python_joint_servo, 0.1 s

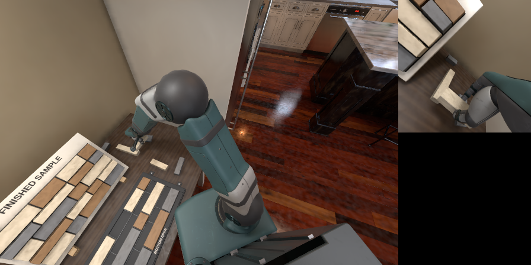R joints -32 29 114 -2 -11, 525 303 921, 8 -8 -99, 76 65 1, 12, tips 15 28 124, 15 65 125, 6 44 63. Torso joints 629. Base. Camera 10 149 1573, 57 -20 -80, -33 -94 0
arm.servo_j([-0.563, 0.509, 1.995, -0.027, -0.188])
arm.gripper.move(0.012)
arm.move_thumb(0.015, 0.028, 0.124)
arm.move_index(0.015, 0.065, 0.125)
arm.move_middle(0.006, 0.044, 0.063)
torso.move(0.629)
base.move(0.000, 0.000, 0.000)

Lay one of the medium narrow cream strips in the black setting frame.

arm.servo_j([-0.576, 0.395, 2.185, -0.109, -0.286])
arm.gripper.move(0.000)
arm.move_thumb(0.017, 0.046, 0.118)
arm.move_index(0.018, 0.046, 0.119)
arm.move_middle(0.006, 0.045, 0.063)
